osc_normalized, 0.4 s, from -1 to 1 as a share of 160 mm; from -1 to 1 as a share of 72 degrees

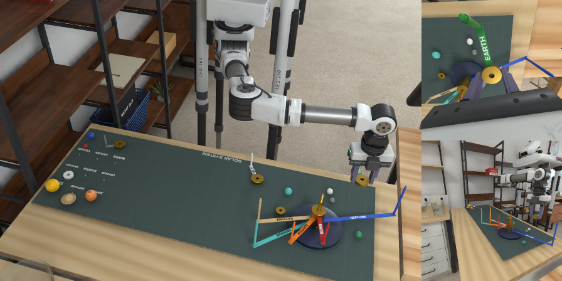R 574 481 158, 0 0 -100, -20 98 0, 41. Base. Camera 1542 305 1086, -72 -21 -66, -29 96 0

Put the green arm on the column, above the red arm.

[0.262, -0.290, 0.163, -0.001, -0.003, -0.426, 0.43, 0.000, 0.000, 0.000]
